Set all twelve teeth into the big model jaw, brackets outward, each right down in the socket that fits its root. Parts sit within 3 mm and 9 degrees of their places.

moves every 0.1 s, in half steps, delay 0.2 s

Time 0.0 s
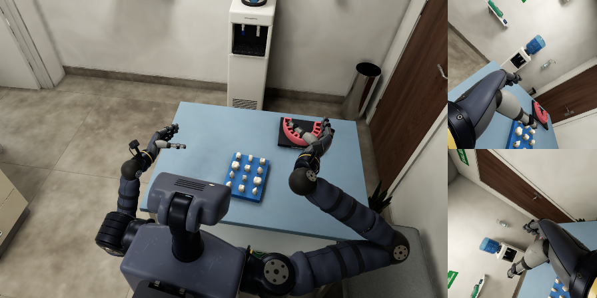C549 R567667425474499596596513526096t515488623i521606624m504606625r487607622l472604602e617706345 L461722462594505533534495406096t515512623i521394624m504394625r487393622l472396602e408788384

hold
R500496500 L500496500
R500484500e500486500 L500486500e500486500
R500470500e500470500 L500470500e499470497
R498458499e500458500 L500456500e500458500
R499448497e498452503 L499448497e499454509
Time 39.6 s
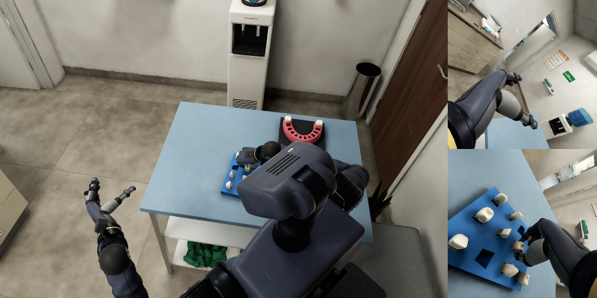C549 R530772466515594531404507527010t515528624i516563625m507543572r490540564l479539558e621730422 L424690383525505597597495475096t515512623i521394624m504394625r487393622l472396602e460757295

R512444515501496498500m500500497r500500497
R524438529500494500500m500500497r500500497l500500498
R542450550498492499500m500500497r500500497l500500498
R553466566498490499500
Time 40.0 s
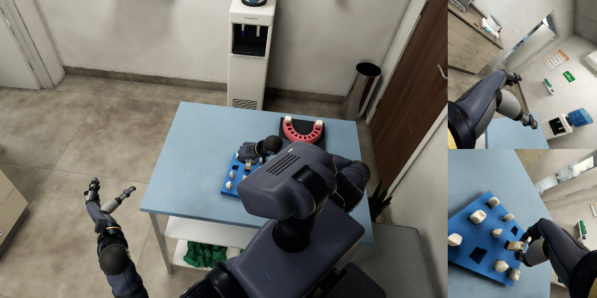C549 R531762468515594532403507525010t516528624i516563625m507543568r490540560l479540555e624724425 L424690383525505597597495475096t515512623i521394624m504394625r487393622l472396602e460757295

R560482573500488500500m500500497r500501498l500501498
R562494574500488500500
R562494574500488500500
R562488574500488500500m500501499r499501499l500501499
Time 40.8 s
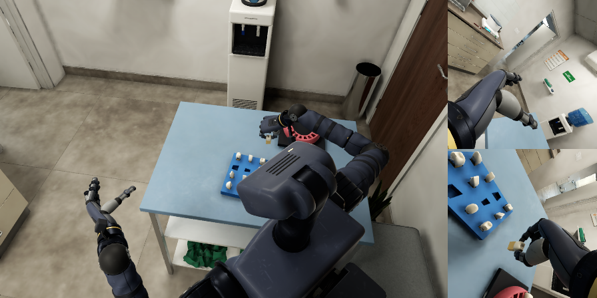C549 R556753498510594533401507509011t516528624i516563625m507544563r490541557l478541551e632708428 L424690383525505597597495475096t515512623i521394624m504394625r487393622l472396602e460757295

R560486573501488498500
R562492574501488498500
R562496574500488500500
R560500573500490500500
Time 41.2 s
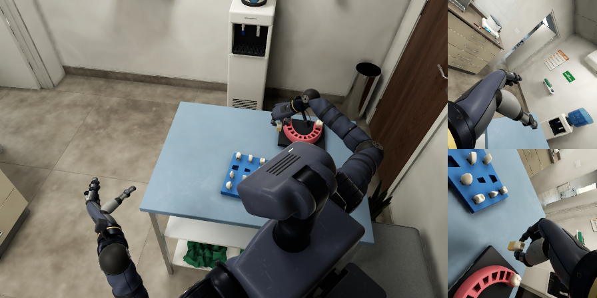C549 R569750514507594534400507500011t516528624i516563625m507545562r490543556l478541551e626709432 L424690383525505597597495475096t515512623i521394624m504394625r487393622l472396602e460757295

R550506562501492498500
R538510545501494498500
R520514524
R507514507
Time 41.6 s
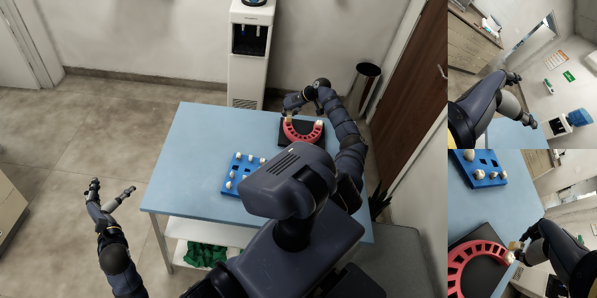C549 R581750528503594534400506493011t516528624i516563625m507545562r490543556l478541551e613708440 L424690383525505597597495475096t515512623i521394624m504394625r487393622l472396602e460757295

R502508501
R500504500
hold
hold
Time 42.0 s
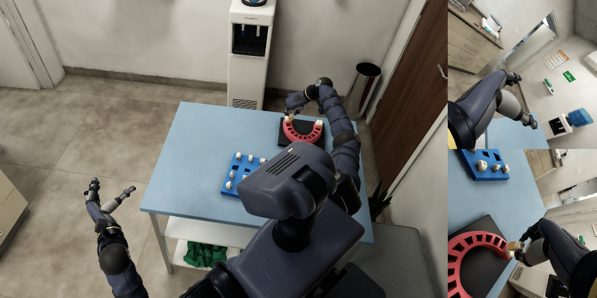C549 R582752530504594535401507492011t516528624i516563625m507545562r490543556l478541551e612708441 L424690383525505597597495475096t515512623i521394624m504394625r487393622l472396602e460757295

hold
hold
R501510498499500502500
R498522499500500504500
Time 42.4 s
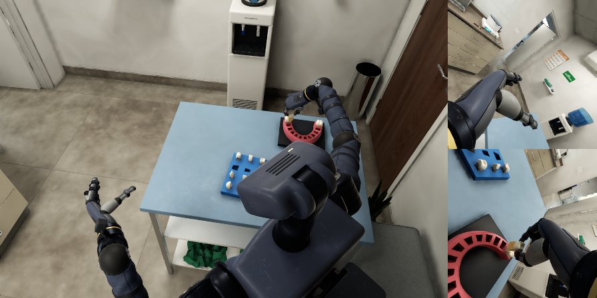C549 R582753530504594535401507492011t516528624i516563625m507545562r490543556l478541551e612708441 L424690383525505597597495475096t515512623i521394624m504394625r487393622l472396602e460757295

R497532501500500504500
R499532502
R500526500
R501520498
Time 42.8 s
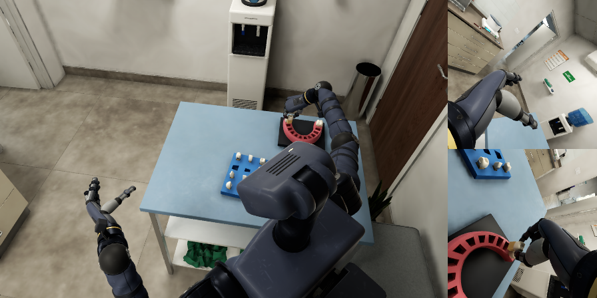C549 R582759530502594534400504492011t516528624i516563625m507545562r490543556l478541551e610710441 L424690383525505597597495475096t515512623i521394624m504394625r487393622l472396602e460757295

R499518497
R498518499
R500520500
R502522501
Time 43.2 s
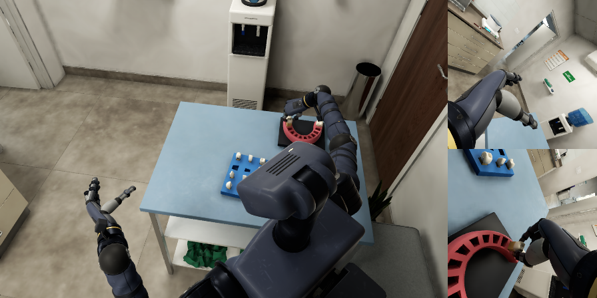C549 R582763530502594534400504492011t516528624i516563625m507545562r490543556l478541551e609711441 L424690383525505597597495475096t515512623i521394624m504394625r487393622l472396602e460757295

R500518500
R500514500
hold
hold
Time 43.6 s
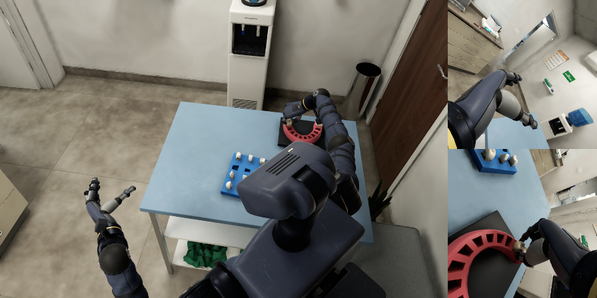C549 R582767530502594534400505492011t516528624i516563625m507545562r490543556l478541551e607712441 L424690383525505597597495475096t515512623i521394624m504394625r487393622l472396602e460757295

hold
R500502500t502514496i502486495
Rt501505499i501495499
Rt500499500i500501500
R498498499t500498500i500502500
R500492500499498502500t500497500i500503500
R500484500t500496500i500504500
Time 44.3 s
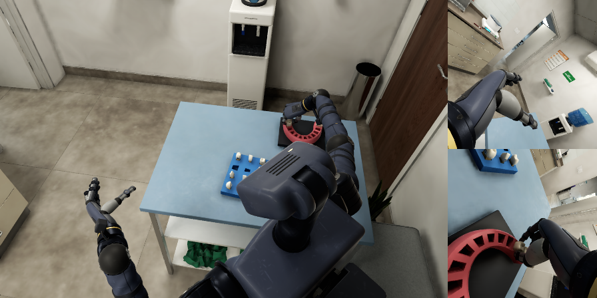C549 R582767530502594534400505492014t515526624i516565626m507545562r490543556l478541551e607712441 L424690382525505597597495475096t515512623i521394624m504394625r487393622l472396602e460757295

R498468496500500500500t500495500i500506500m500499505r500498504l500500503
R494458487t500497500m500498507l500499503
R485456464497504501500m500499508r500498507l501498506
R473462441495506504500i499501500m499500506r500500504
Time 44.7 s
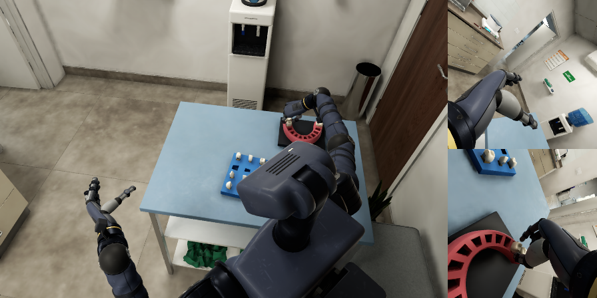C549 R581762529501594534400504492021t515522624i516570625m507544565r490542558l478541553e611712440 L424690383525505597597495475096t515512623i521394624m504394625r487393622l472396602e460757295

R464476423492508505500m499500504r500500504l500500503e582496452
R457488411490508505500m500500503l500500502e576488454
R453498406489510507500r500500502
R453502406489510507500
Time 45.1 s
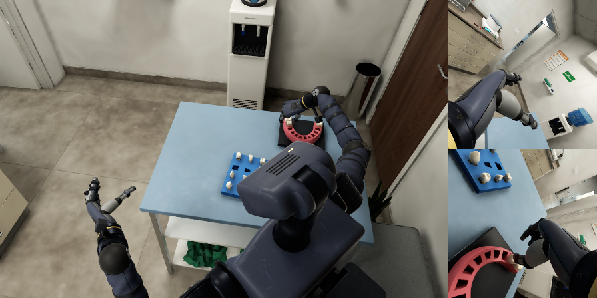C549 R575756516501595530400502496022t515521624i515572625m506543573r490541564l479540558e627711431 L424690383525505597597495475096t515512623i521394624m504394625r487393622l472396602e460757295

R454504407489510507500r500499501l500500501
R454504407489510507500r500499501
R456506408489512510500
R456508408489512510500
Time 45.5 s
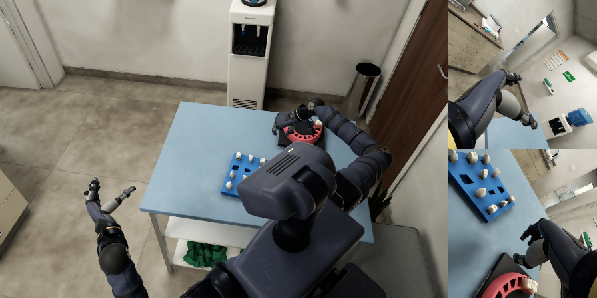C549 R565756496499597523400498504022t515521624i515572625m506543574r490540566l478539559e638707423 L424690383525505597597495475096t515512623i521394624m504394625r487393622l472396602e460757295

R457510407489510507500
R456510408489510507500
R456510408489510510500
R456508408489510510500
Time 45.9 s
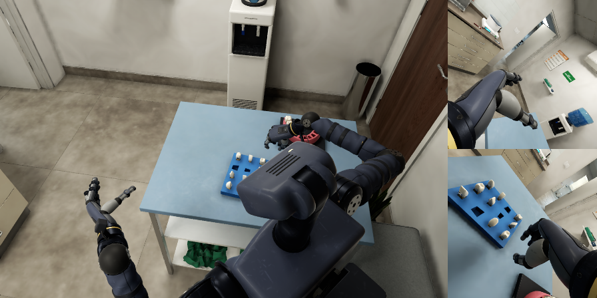C549 R555758476495599516401493512022t515521624i515572625m506544574r490540566l478539559e643707416 L424690383525505597597495475096t515512623i521394624m504394625r487393622l472396602e460757295

R457508407490510508500
R456508408490508508500
R456508408491508506500
R458508412491508506500
